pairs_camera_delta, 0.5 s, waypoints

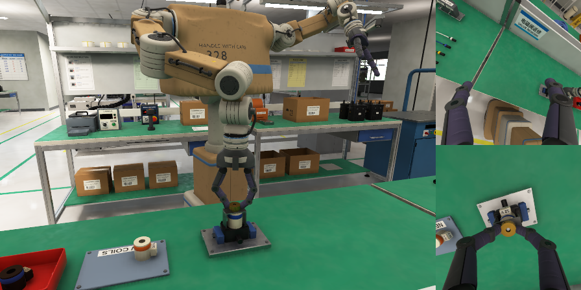R 43 147 675, 0 97 25, 100 1 -6, 22, tips 0 -20 145, 0 19 146. L 507 -271 895, 10 90 -42, -73 -21 -65, 126, tips 0 75 146, 0 -74 147. Base. Camera 419, 0 -97 -25

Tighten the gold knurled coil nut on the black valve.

R: position x=+0 y=+0 z=-1 rotation rx=-0.2 ry=+31.7 rz=+8.3 grip=-15 thumb thumb_x=+0 thumb_y=+29 thumb_z=-15 index index_x=+0 index_y=-41 index_z=-24 | L: position x=+0 y=+0 z=+0 rotation rx=+0.0 ry=+0.0 rz=-0.1 | base forward=+0 left=+0 turn_left=+0.0
